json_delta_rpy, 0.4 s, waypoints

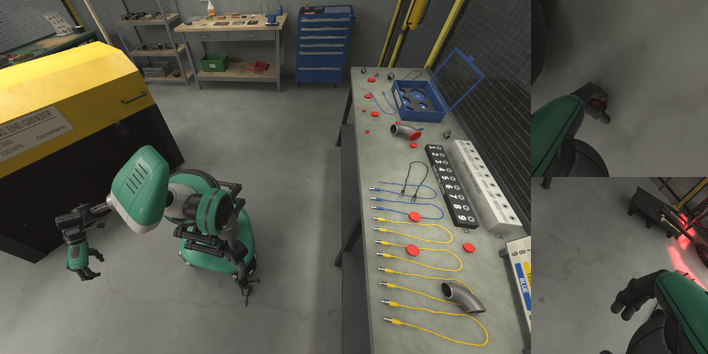R 461 -196 817, 0 1 -100, 93 38 1, 42, tips 15 18 124, 23 75 125, 6 75 125, -10 40 66, -22 39 59. L 301 292 65, 70 20 -68, 67 12 73, 96, tips 15 37 106, 21 -130 107, 5 -107 126, -13 -131 104, -29 -74 111. Base. Camera 546 583 1647, -62 -22 -75, -26 96 -7

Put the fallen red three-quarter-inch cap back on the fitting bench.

{"right": {"position": {"x": 0.2, "y": 0.2, "z": 0.1}}, "left": {"position": {"x": 2.5, "y": 0.8, "z": -0.2}, "rotation": {"roll": 0.2, "pitch": -0.2, "yaw": -0.1}, "index": {"index_x": -0.3, "index_y": 0.1, "index_z": 0.0}, "middle": {"middle_x": 0.0, "middle_y": -7.3, "middle_z": -2.2}, "ring": {"ring_x": 0.0, "ring_y": 0.1, "ring_z": 0.0}}}
